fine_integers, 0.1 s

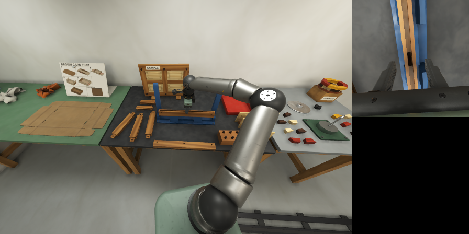R 595 -34 144, 12 -2 -99, 97 -21 12, 50. Base. Head -9 47. Camera 11 138 704, 67 -11 -73, -16 -99 0
59490,-3364,14393,23703,19181,1157,4978,0,0,0,-1587,8190

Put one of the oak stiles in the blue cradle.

59750,-3413,13154,24286,19662,148,4978,5,-5,-3,-1589,8190
